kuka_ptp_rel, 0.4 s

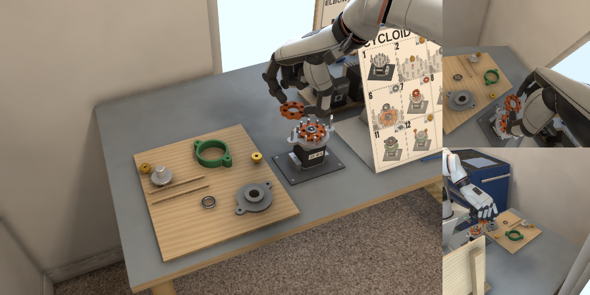R joints 24 -4 103 11 61 -64, 581 -122 161, 1 0 -100, 98 21 2, 28, tips 23 33 159, 23 99 161, 9 64 89, -14 61 79, -31 59 72. Torso joints 300. Camera 107 315 635, 65 -35 -67, -53 -85 -7

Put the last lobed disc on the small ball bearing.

PTP_REL {A1 -0.26, A2 -5.01, A3 8.43, A4 -8.14, A5 -11.65, A6 25.65}
GRIP(12.1)
